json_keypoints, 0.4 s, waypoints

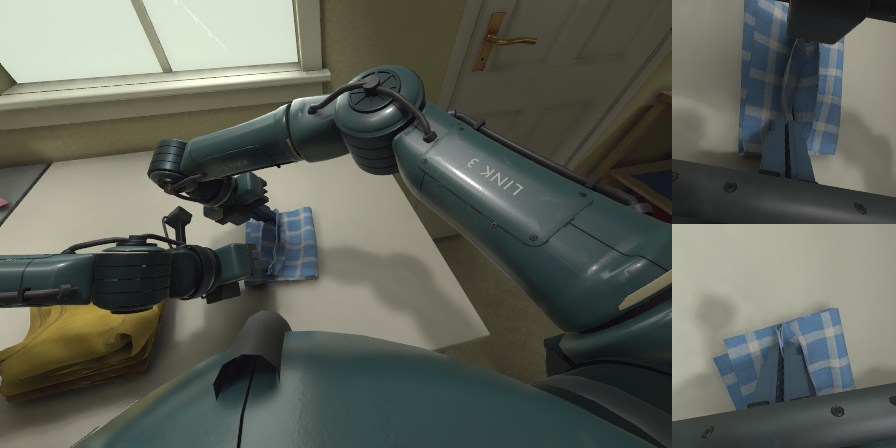R 502 30 825, 19 -49 -85, -12 -87 48, 3. L 381 54 831, 44 -48 -76, -19 -87 45, 2. Base. Head -14 49. Camera 105 -18 1229, 64 -16 -75, -24 -97 0
{"right": {"points": [479.3, 89.1, 927.4, 503.0, 40.1, 819.9, 500.2, 19.7, 831.1]}, "left": {"points": [328.4, 111.9, 921.9, 379.2, 44.6, 835.8, 383.2, 63.7, 826.0]}, "base": [0.0, 0.0, 0.000], "head": [-0.239, 0.847]}

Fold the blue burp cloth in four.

{"right": {"points": [478.0, 75.3, 950.8, 502.1, 28.3, 842.6, 499.7, 9.7, 852.2]}, "left": {"points": [327.7, 85.6, 954.9, 379.0, 22.3, 866.3, 382.6, 40.1, 857.9]}, "base": [0.0, 0.3, 0.000], "head": [-0.241, 0.847]}
